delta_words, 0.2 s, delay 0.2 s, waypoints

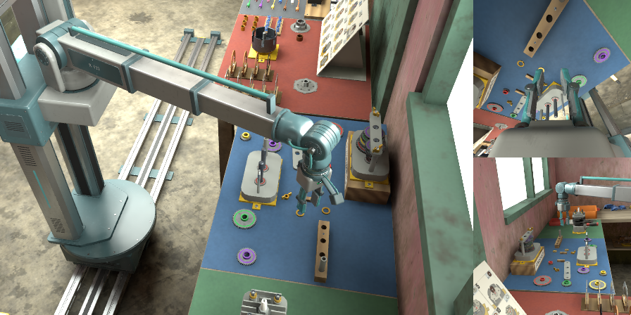R 185 975 787, -1 100 1, -87 0 -50, 31. Camera 1134, 0 72 70, 100 0 0

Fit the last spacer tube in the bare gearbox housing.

R right 31 down 24 near 102 tipaway 0 open 1
